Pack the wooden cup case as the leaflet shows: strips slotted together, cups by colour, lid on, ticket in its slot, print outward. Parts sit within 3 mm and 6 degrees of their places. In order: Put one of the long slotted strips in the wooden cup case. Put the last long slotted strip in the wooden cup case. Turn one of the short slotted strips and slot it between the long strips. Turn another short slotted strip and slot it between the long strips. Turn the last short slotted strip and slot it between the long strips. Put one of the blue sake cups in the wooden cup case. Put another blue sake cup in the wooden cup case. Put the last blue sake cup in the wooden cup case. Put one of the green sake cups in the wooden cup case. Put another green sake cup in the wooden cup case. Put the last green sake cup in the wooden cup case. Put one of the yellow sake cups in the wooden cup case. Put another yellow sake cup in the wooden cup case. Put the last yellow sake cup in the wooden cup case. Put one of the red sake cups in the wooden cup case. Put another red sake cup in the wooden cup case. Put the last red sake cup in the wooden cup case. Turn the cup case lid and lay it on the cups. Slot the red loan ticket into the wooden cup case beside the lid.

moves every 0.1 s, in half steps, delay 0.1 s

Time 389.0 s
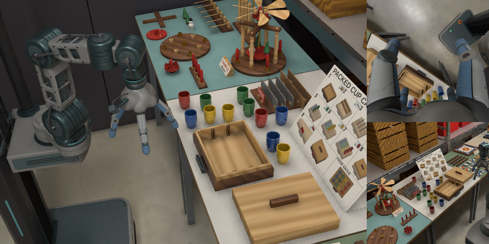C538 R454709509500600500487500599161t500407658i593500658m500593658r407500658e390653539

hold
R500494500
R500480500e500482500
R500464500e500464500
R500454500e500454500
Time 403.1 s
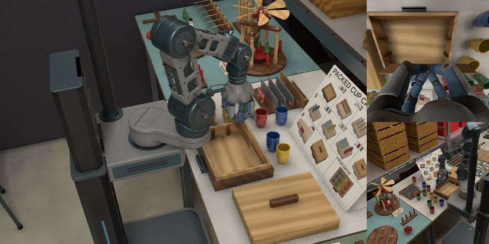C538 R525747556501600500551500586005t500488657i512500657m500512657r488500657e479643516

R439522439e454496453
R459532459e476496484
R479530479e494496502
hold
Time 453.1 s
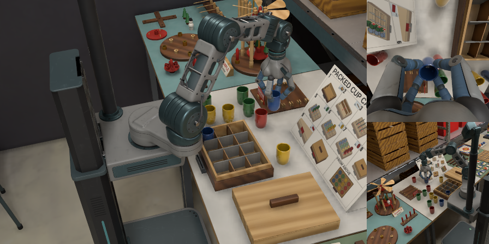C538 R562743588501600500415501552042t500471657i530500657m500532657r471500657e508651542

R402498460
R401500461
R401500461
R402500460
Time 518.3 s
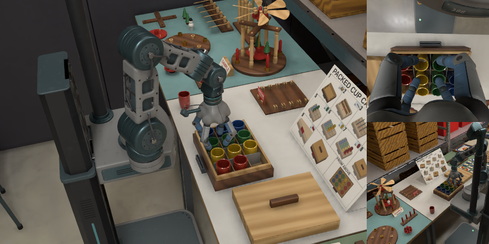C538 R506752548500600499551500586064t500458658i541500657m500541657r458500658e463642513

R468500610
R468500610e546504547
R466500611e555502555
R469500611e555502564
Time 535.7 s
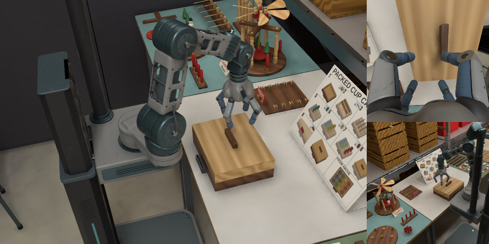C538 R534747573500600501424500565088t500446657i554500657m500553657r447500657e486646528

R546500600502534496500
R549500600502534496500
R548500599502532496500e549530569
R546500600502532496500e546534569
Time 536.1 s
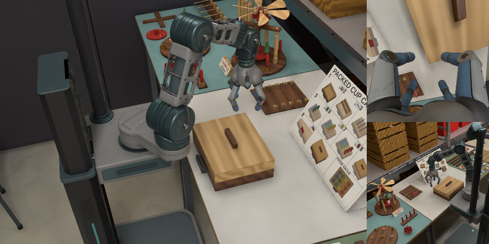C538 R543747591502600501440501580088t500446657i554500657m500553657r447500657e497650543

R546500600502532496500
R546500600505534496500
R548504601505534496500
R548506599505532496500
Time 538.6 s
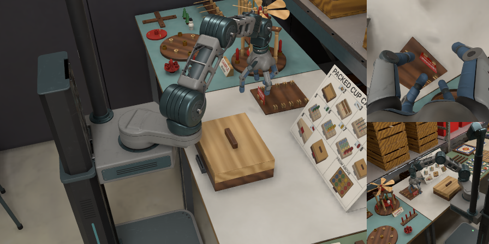C538 R561760630507600501477500597088t500446657i587500656m500554658r493500643e516669576

Ri505500500r512500490
R500508500i502500500r507500494
R497524500i503500499r506500494
R497534500i504500499r506500494
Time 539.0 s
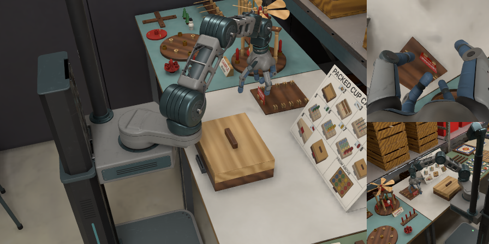C538 R561761630507600501477500597088t500446657i591500656m500554658r503500635e516670576

R500534500i503500499r506500493
R500524500i503500499r506500493
R500512500i503500499r505500493
Rr505500493
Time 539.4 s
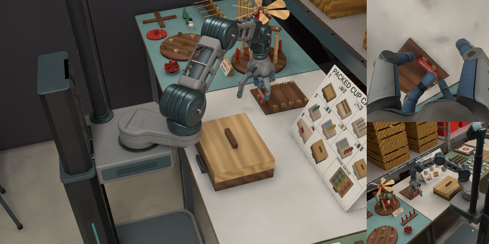C538 R561767630506600501477500597088t500446657i594500655m500554658r510500627e517672577

Ri502500500r505500493
Ri502500500r505500493
Rt500510500i502500500m500492500r504500493
Ri503500499m500496501r504500493
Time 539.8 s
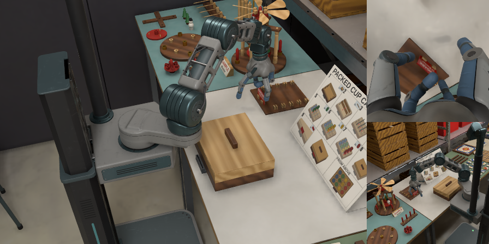C538 R561768630507600501477500597088t500447657i597500654m500553658r516500619e517672577

Rt500509500i504500498m500496501r504500492
Rm500496501r504500492
Ri503500499m500495501r503500493
Rm500495500r503500492
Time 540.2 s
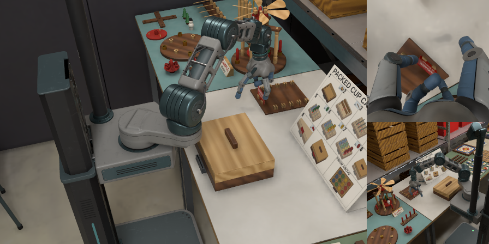C538 R561768630507600501477500597072t500457657i601500653m500547659r520500610e517672577

Rm500494500r503500492
Ri502500499m500494500r503500492
Ri503500499m500494500r502500494
Rm500494500r501500496
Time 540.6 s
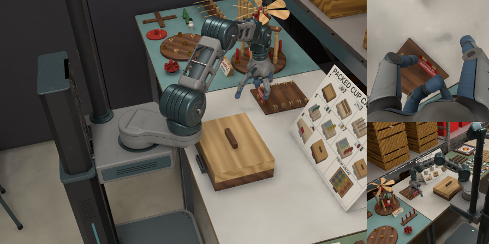C538 R561768630507600501477500597068t500456657i603500652m500543659r523500602e517672577

Rt500502500m500493499
Rt500503500i502500499
Rt500504500
Rt500506499m500495499
R500494500
R500482500e494498490
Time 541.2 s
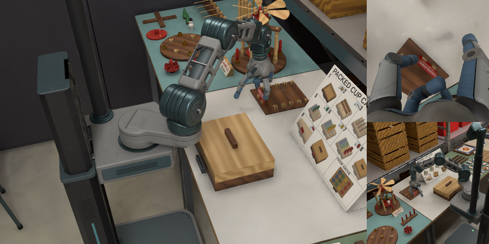C538 R561767630506600501477500597066t500457658i606500651m500542660r524500599e517671577

R500462500
R499438498
R499418498503500500500
R498402494
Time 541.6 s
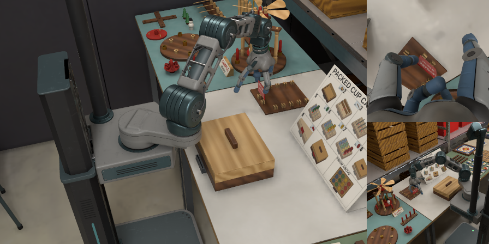C538 R561755630507600502477499597066t500457658i606500651m500542660r524500599e515667574

R489406475
R471426448
R456454422497500500500
R450476408
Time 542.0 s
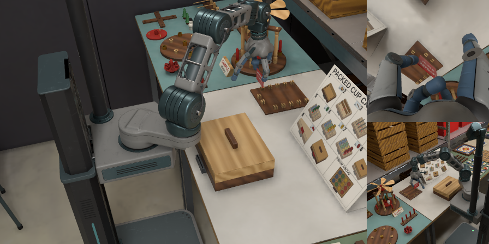C538 R554739618507600503477499597066t500457658i606500651m500542660r524500599e508657563

R448492405
R446498404498498501500
R448500402
R448500402
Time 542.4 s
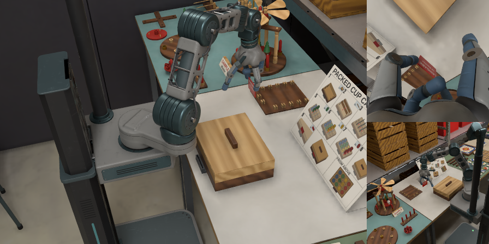C538 R545739600508600502476499597066t500457658i606500651m500542660r524500599e497650546

R448500405
R446500404
R446500404497498503500
R448500405
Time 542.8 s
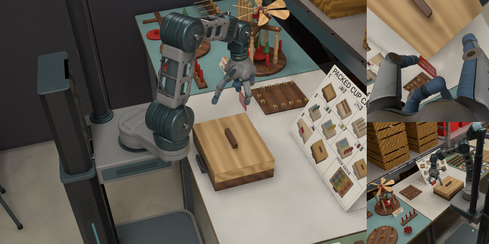C538 R534739580507600502476500597066t500457658i606500651m500542660r524500599e485644530

R448500405
R449500404
R449500404500500503500
R449500407
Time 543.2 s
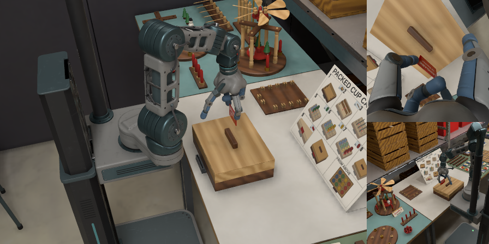C538 R523739560507600502475500597066t500457658i606500651m500542660r524500599e471642515

R454500418
R464500436
R478500459
R492500481
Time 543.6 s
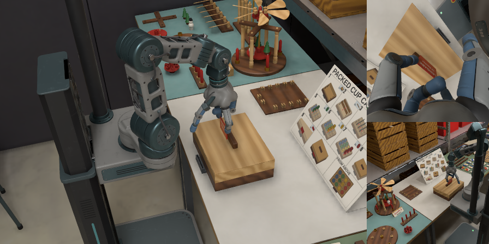C538 R515739546506600502475500597066t500457658i606500651m500542660r524500599e459642506

hold
hold
hold
B499500500
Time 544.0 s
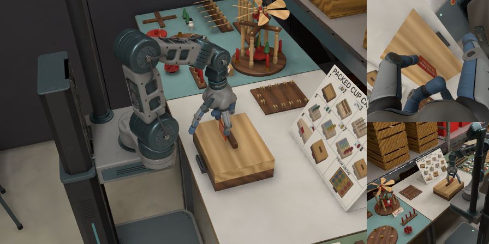C538 R515739546506600502475500597066t500457658i606500651m500542660r524500599e459642506

B490500500
B475500500
B461500500
B456500499
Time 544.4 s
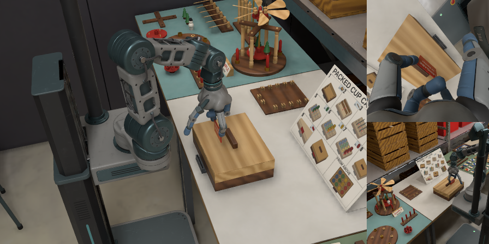C538 R503739543506600502475500597066t500457658i606500651m500542660r524500599e450642504

B460500499
B473500500
hold
hold
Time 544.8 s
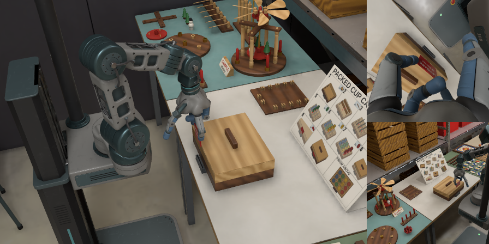C538 R494739541506600502476500597066t500457658i606500651m500542660r524500599e438642501

hold
hold
hold
R500500500
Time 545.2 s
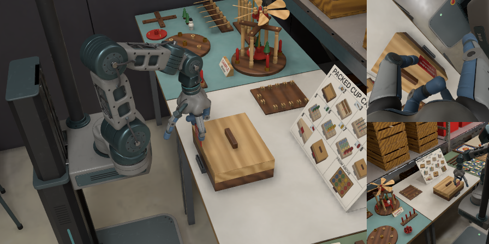C538 R494739541506600502475500597066t500457658i606500651m500542660r524500599e438642501

hold
hold
hold
R500520500497500500500
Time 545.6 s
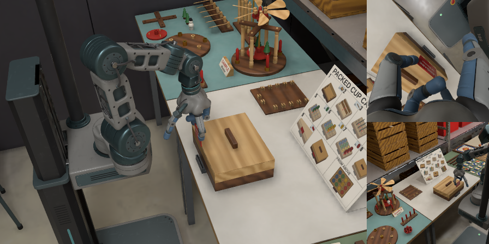C538 R494739541506600502475500597066t500457658i606500651m500542660r524500599e438642501

R498542501493500498500
R500562503489500496500
R500572503486500496500e543504547
R500574503485500495500e543508556
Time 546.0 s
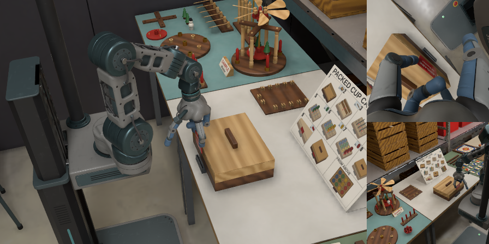C538 R494750541508600494476507597066t500457658i606500651m500542660r524500599e445642507

R497568503488500495500e540512553
R500552503
R500534500497500500500
R499516498
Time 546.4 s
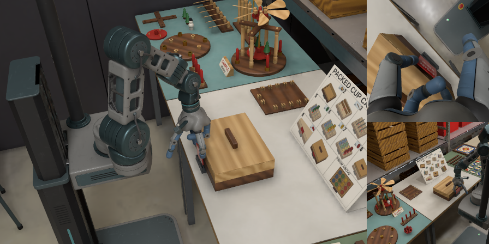C538 R494762541509599488476514596066t500457658i606500651m500542660r524500599e452644516

hold
hold
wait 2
R503500500
R503502500
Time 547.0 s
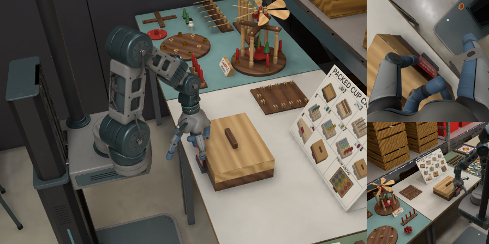C538 R494762541509599488476514596066t500457658i606500651m500542660r524500599e453644516

R500506500
hold
hold
hold
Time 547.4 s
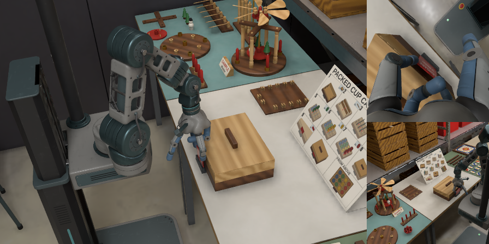C538 R494763541510599488476514596066t500457658i606500651m500542660r524500599e453644517

R500496500
R500492500
hold
hold
